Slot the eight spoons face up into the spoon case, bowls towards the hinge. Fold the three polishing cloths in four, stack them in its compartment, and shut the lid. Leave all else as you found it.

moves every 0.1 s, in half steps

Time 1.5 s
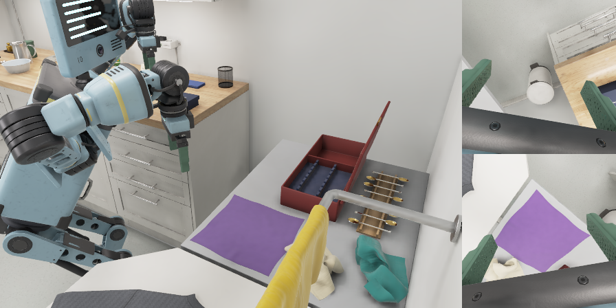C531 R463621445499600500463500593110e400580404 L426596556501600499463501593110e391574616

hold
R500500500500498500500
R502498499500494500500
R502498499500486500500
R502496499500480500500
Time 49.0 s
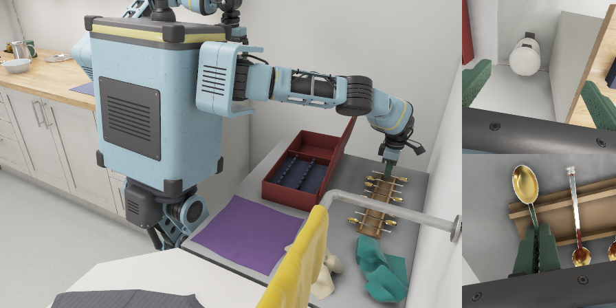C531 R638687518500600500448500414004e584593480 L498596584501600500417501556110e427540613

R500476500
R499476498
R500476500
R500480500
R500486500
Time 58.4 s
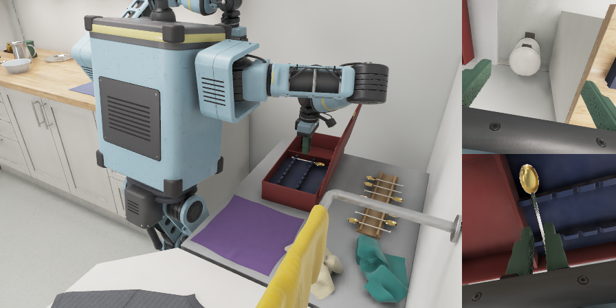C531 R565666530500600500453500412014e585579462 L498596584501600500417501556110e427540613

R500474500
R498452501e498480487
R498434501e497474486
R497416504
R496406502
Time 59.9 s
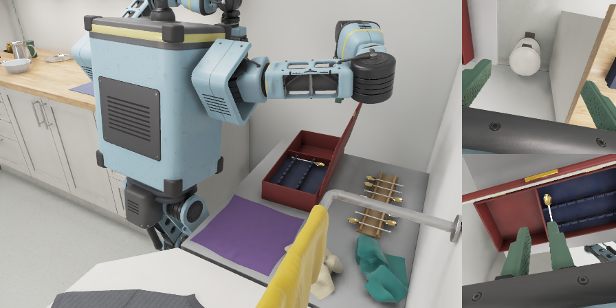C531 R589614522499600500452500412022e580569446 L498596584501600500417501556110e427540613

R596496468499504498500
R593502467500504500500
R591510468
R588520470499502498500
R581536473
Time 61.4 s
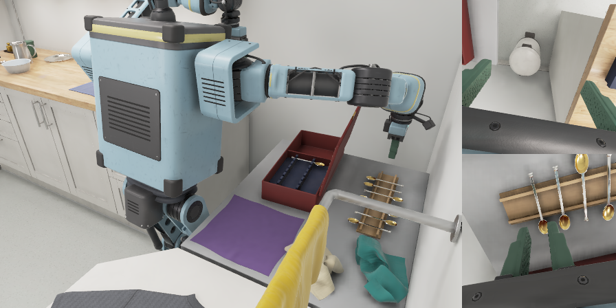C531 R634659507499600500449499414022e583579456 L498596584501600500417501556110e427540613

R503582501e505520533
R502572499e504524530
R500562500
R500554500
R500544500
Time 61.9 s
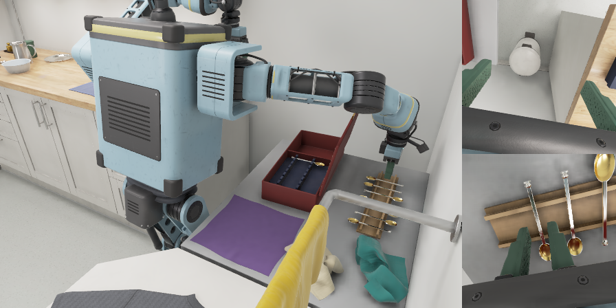C531 R634681507499600500448500414022e584586464 L498596584501600500417501556110e427540613

R500536500
R500530500499498498500
R500520500
R500512500
R501506502
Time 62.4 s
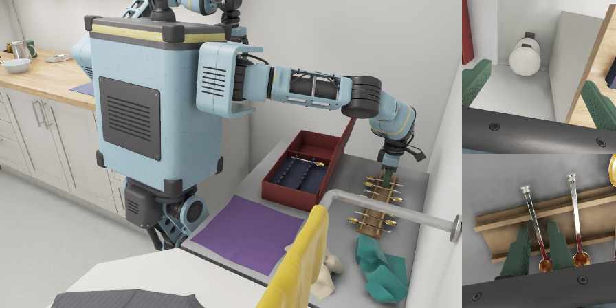C531 R634688507500600500449500414022e584590468 L498596584501600500417501556110e427540613

R500502500
hold
hold
hold
R500500500500502500494
hold
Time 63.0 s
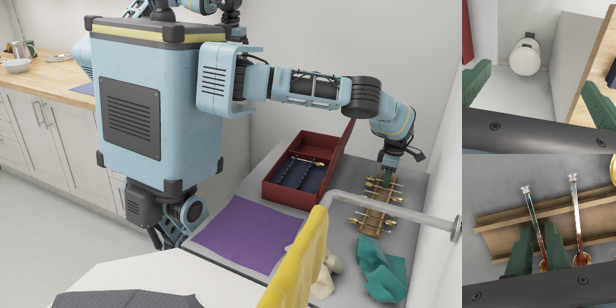C531 R634688507500600500448500414016e584590468 L498596584501600500417501556110e427540613

R500500500500500500494
hold
R500500500500500500497
hold
R500500500500500500497
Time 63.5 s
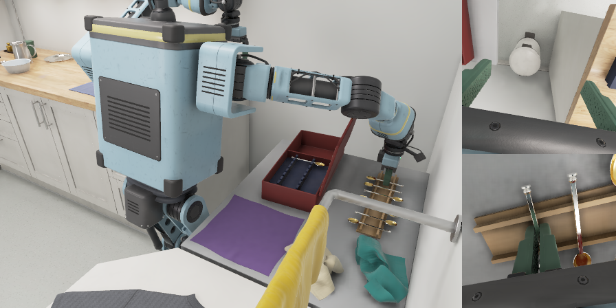C531 R634688507500600500448500414004e584590468 L498596584501600500417501556110e427540613

hold
hold
R500500500500500500504
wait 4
R500492500
R500482500
R500468500
R498458501500502500500
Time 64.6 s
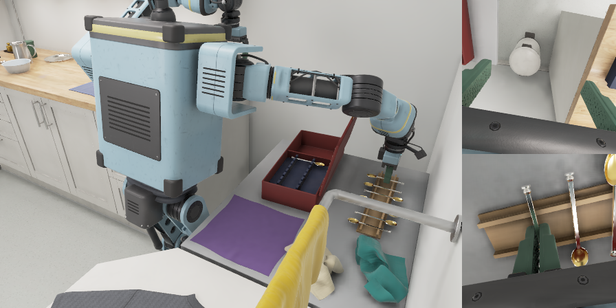C531 R634684507500600500449500414004e584588466 L498596584501600500417501556110e427540613

R497444499500508500500
R498434501501514502500e498464474
R498430501501522502500
R496430500500530500500
R496430500500534500500
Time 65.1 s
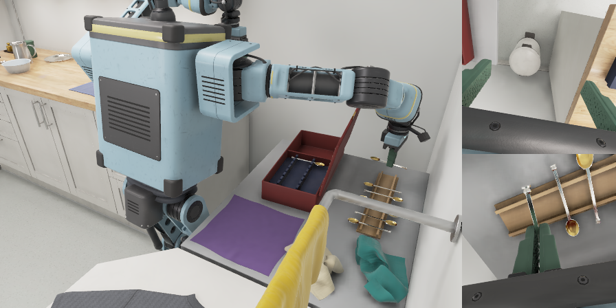C531 R633667507500600500435500424004e584579458 L498596584501600500417501556110e427540613

R496428500500534500500
R496428500500536500500
R496428500501536502500
R494428501501536502500
R494428501498536501500
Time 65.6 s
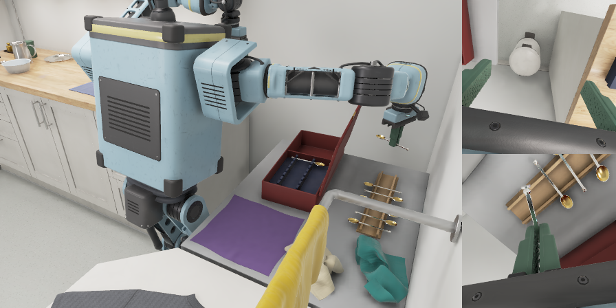C531 R632648507500600501415500448004e582575451 L498596584501600500417501556110e427540613

R492430502498536501500
R490432503500536500500
R484434504500536500500e494480487
R477436507501536502500e495482489
R470438508501536502500
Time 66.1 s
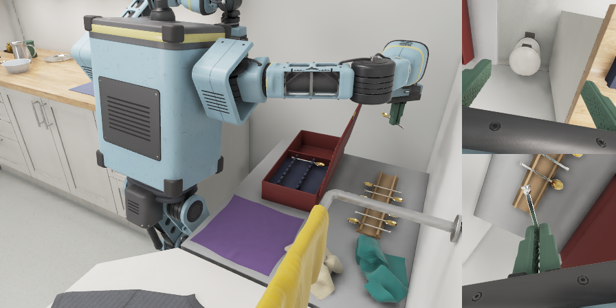C531 R629629508500600500402500480004e581571447 L498596584501600500417501556110e427540613

R464446509498536501500
R461448511500534500500
R454454512500536500500
R448468512501536502500
R441480516501536502500
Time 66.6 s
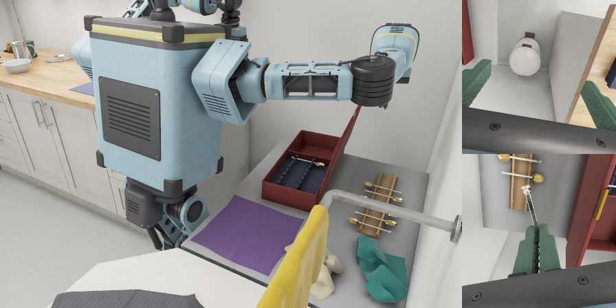C531 R618615511501600500401501515004e579570444 L498596584501600500417501556110e427540613

R436490516501536502500
R432496516500536500500
R429500515500536500500
R428500516501536502500
R428500516501536502500
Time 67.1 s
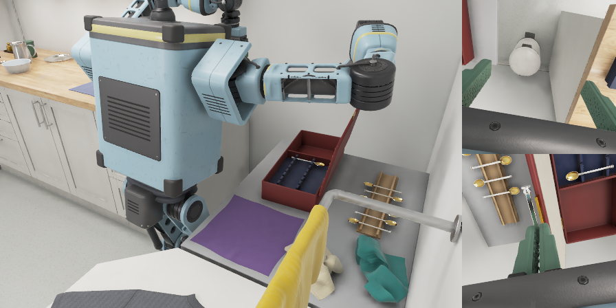C531 R597613515501600500413501550004e579571442 L498596584501600500417501556110e427540613

R428500516501536502500
R428502518501538502500
R432506516501538502500
R436514516501536502500
R438520515500536500500e504488513
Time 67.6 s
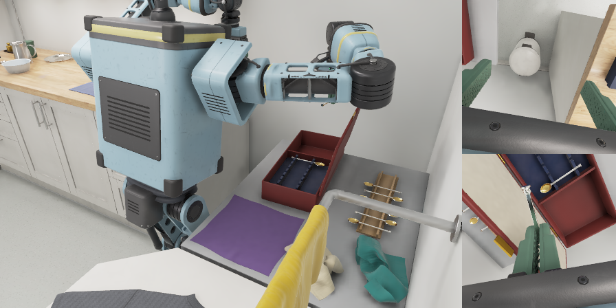C531 R580614519500600500434500575004e579571443 L498596584501600500417501556110e427540613

R443530515500536500500
R447536515501536502500
R453544512501536502500
R459546512500536500500
R467548510500536500500
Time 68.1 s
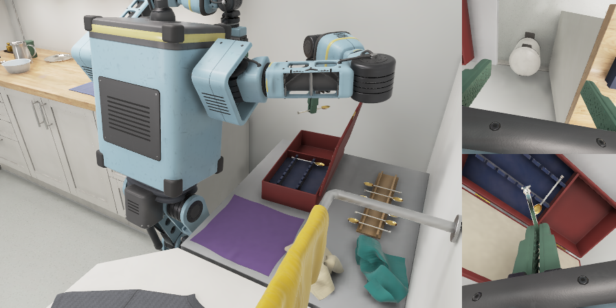C531 R564625523500600500466500594004e581569448 L498596584501600500417501556110e427540613

R477554507501536502500
R488560504501536502500
R497562499500536500500
R502562499502536499500e503508505
R504562498502536499500
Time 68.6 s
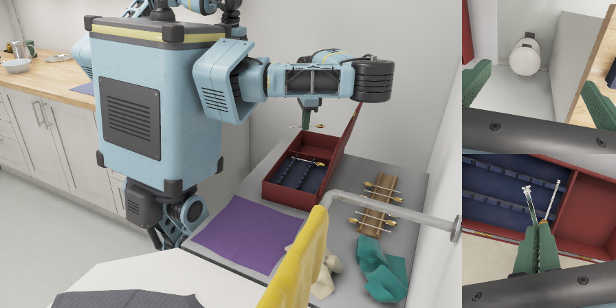C531 R561640524500600500497500600004e582572451 L498596584501600500417501556110e427540613

R504564498500536500500
R502564499500536500500
R502564499500534500500
R502562499502534499500
R502560499502530499500
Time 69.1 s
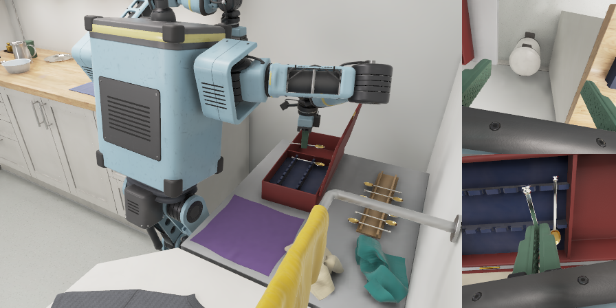C531 R561659524500600500534500594004e583576455 L498596584501600500417501556110e427540613

R502556499500524500500
R500546500500516500500
R500536500500510500500
R500524500
R500514500
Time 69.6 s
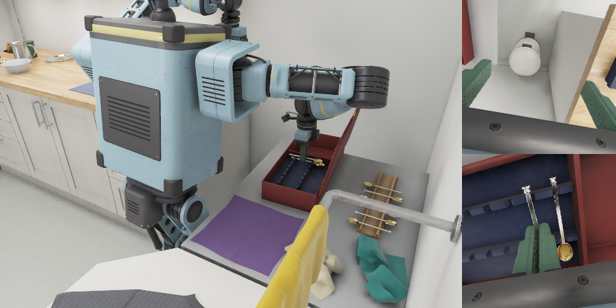C531 R561671524500600500547500588004e584580459 L498596584501600500417501556110e427540613

R500506500
R500502500
hold
hold
R500502500
R500506500
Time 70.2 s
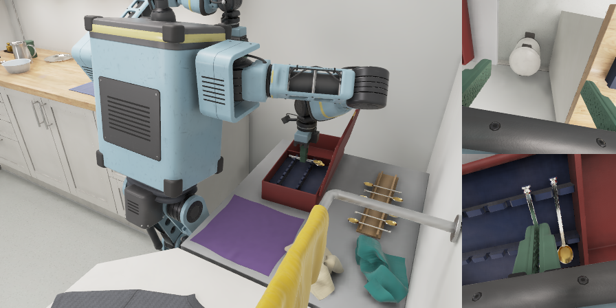C531 R562672524500600500547500588004e584580460 L498596584501600500417501556110e427540613

R500510500
R501512502
R501514502
R500514500
R502512499
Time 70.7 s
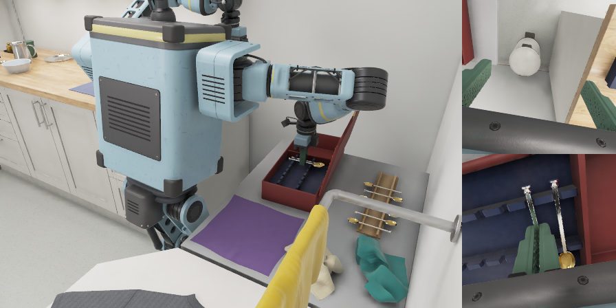C531 R562676524500600500547500588004e584582461 L498596584501600500417501556110e427540613

R500510500
R500508500
R500506500e498510496
hold
hold
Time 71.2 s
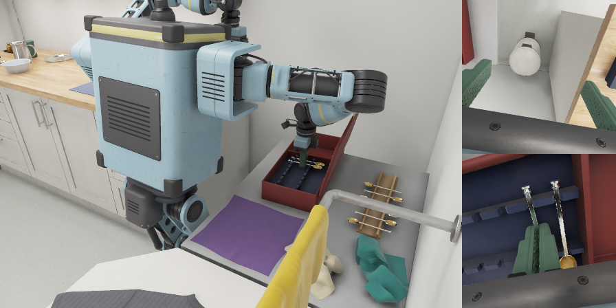C531 R562678524500600500547500588004e584583461 L498596584501600500417501556110e427540613

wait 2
R500500500502500499510
hold
R500500500
hold
R500498500
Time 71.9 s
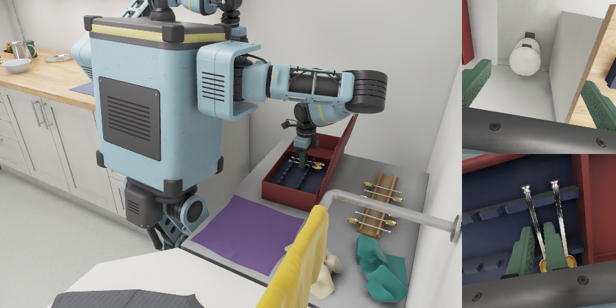C531 R562678524500600500547500588014e584583461 L498596584501600500417501556110e427540613

R500490500
R500478500
R500464500
R500456500
R500460500
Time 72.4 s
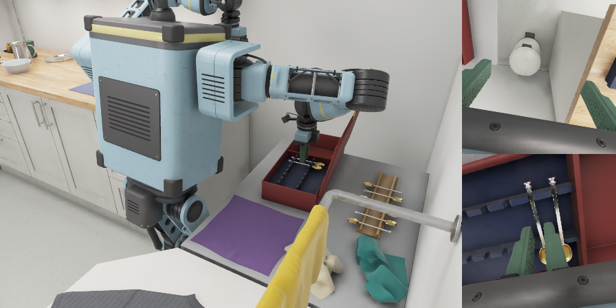C531 R562670524500600501547499588014e584581458 L498596584501600500417501556110e427540613

R500472500
hold
R500496500
hold
R500500500
R500500500
R500488500
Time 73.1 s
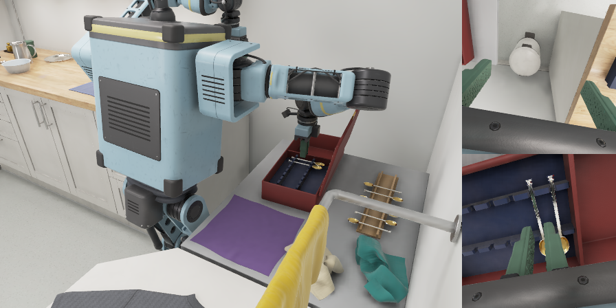C531 R562666524500600500547500588014e583580456 L498596584501600500417501556110e427540613

R500474500
R498452501
R498432501
R498414501
R496404502
